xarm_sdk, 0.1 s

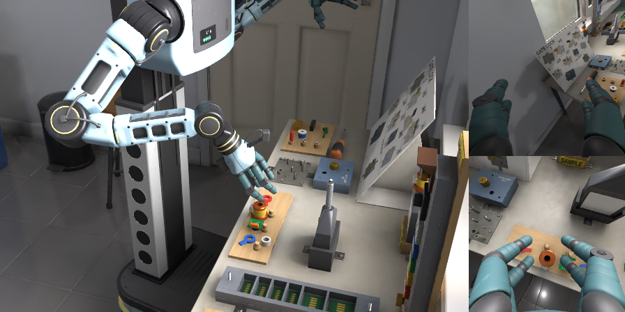R 380 -220 99, 50 30 -82, 51 -86 0, 42, tips 19 -29 131, 19 29 131, -19 29 131, -19 -29 131. L 285 498 323, 84 -40 -36, -52 -78 -35, 112, tips 19 66 131, 19 -66 131, -19 -66 131, -19 66 131. Base. Camera 854 -1223 834, -42 75 -51, 88 48 0
right.set_servo_cartesian([380.0, -220.3, 98.6, -179.7, -35.4, 30.4])
right.set_gripper_position(318)
right.move_thumb(18.9, -29.0, 131.2)
right.move_index(18.6, 28.9, 130.9)
right.move_middle(-18.6, 29.1, 131.2)
right.move_ring(-18.6, -29.0, 131.3)
left.set_servo_cartesian([285.4, 498.1, 323.5, -135.2, -59.8, -74.4])
left.set_gripper_position(850)
left.move_thumb(18.6, 66.1, 131.0)
left.move_index(18.6, -66.2, 131.0)
left.move_middle(-18.6, -66.2, 131.0)
left.move_ring(-18.6, 66.2, 131.0)
base.move(0.0, 0.0, 0.0)

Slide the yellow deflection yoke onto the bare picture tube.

right.set_servo_cartesian([380.8, -220.8, 91.5, -180.3, -35.3, 30.8])
right.set_gripper_position(316)
right.move_thumb(18.9, -29.0, 131.3)
right.move_index(18.6, 29.2, 131.2)
right.move_middle(-18.6, 29.5, 131.5)
right.move_ring(-18.6, -29.1, 131.1)
left.set_servo_cartesian([285.5, 498.1, 323.4, -135.2, -59.8, -74.4])
base.move(-0.1, -0.3, 0.0)
